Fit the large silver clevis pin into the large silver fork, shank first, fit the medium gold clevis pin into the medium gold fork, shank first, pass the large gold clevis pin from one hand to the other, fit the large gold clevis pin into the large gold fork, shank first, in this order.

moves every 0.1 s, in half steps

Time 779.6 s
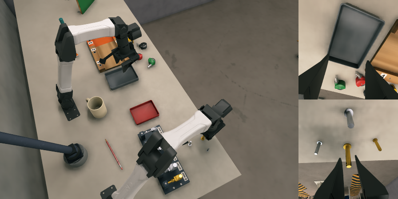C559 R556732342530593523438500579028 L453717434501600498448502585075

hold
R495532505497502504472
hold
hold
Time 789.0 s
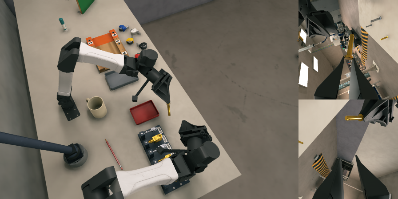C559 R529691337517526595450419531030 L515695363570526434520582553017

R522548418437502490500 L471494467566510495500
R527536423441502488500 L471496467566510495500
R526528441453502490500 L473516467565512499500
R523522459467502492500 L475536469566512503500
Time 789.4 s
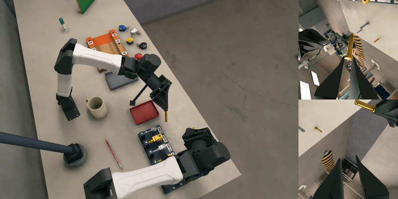C559 R533691329521544587444433548030 L512699357566543439524565572017

R516520474 L476538474566512503500
R513516484488504500500 L477534478566512503500
R514508488 L480530476567512501500
L482530477565512501500
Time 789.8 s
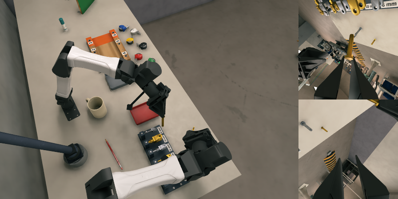C559 R533693327521548585444435551030 L508700351563557448530544585017

L482538477566510503500
L482544477566510505500
L481546479566510505500
L481542479566510503500
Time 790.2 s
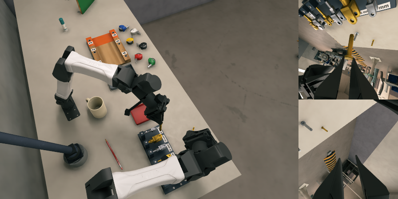C559 R534693327522548585444435551030 L506703344561569460536520591017

L483534481559510502500
L485526481551508500500
L492518485538506500500
L500514490526504500500
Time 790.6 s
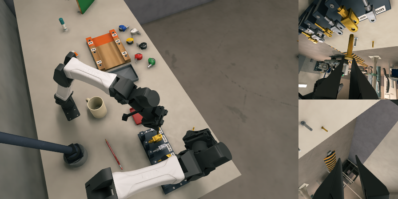C559 R534693327522548585444435551030 L503706339559575472541502591017

L505510493
L507508497510502500500
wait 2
L508508503502500498500
L511510508498496498500
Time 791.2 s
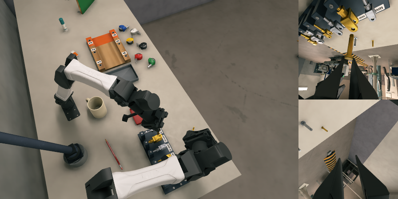C559 R534693327522548585444435551030 L503706338560576474541499591017

L517512507497494495500
L522516504495494495500
L516518499493496495500
L513516496492498497500
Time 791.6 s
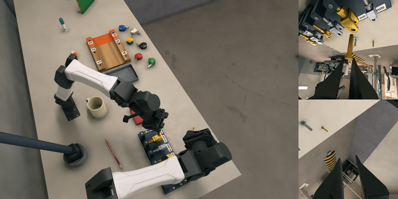C559 R534693327522548585444435551030 L505707338561575474541499591017

L509516497492498499500
hold
L506504499494498499500
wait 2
L510508500501504496500
L512512498503508492500
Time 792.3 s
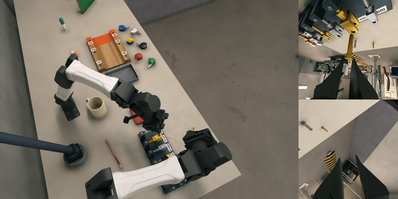C559 R534693327522548585444435551030 L505708338561575473540500591017

L512516498505508493500
L508520499
L506518499503504496500
L506516499
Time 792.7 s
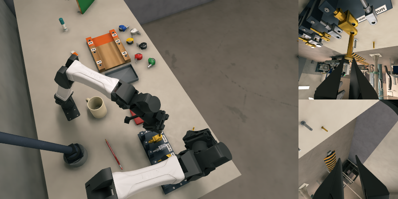C559 R534693327522548585444435551030 L505710338561575473542498591017

L506512499
L504512499
L504512501
L504512501
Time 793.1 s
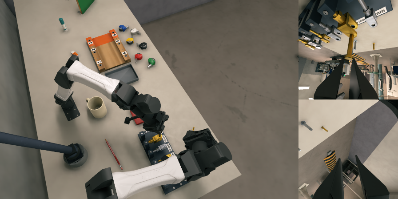C559 R534693327522548585444435551030 L505712338561575473543498590017

L504510501500502498500
L502508500
hold
hold
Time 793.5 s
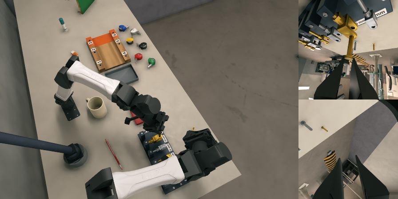C559 R534693327522548585444435551030 L505712338561575473542498590017

L502506500
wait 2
L501508496498502498500
L501512492496502497500
L505520495494502497500
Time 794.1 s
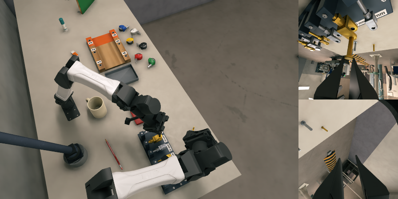C559 R534693327522548585444435551030 L505713338561575473543498590017

L509530497
L510548500492500499500
L509566497492498501500
L509570497
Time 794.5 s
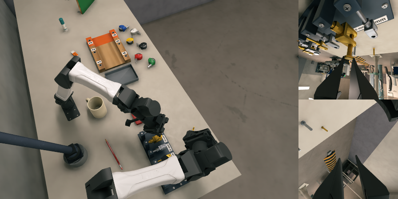C559 R534693327522548585444435551030 L505718338561574472542499591017

L508568499493498503500
L504562501
L502556502495498505500
L500548502497498506500
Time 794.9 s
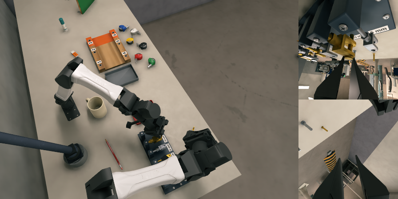C559 R534693327522548585444435551030 L505724338561574472542500591017

hold
hold
L500542502497498506510
L500542502497498506507
hold
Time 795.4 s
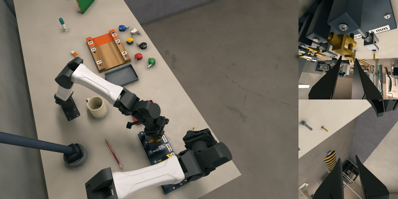C559 R534693327522548585444435551030 L506724338561573471542500591024

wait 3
L495494505499500504500
L491452507500500500500
L476444512500500502500
L456440519501500504521
L439432528
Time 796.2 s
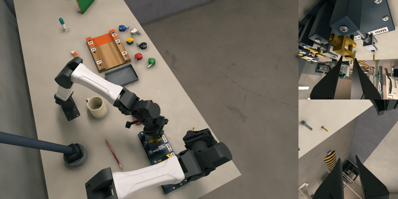C559 R534693327522548585444435551030 L504723339560575472542501591031

L425424538498498498500
L409432546500498500500
L405446545
L419460535499500504500
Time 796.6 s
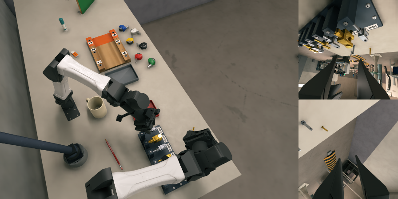C559 R534693327522548585444435551030 L494712343562573471542500591045

L437472526
L455484517
L470492511499500506500
L476498508
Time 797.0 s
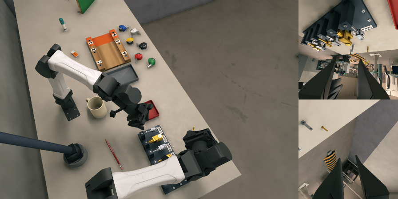C559 R534693327522548585444435551030 L489709346562573471542500591045

hold
hold
hold
hold
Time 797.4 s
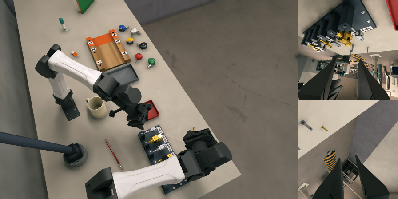C559 R534693327522548585444435551030 L488709346561574471542501591045

hold
hold
hold
hold
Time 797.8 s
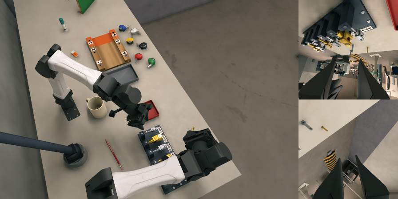C559 R534693327522548585444435551030 L488709346561574471542501591045

done
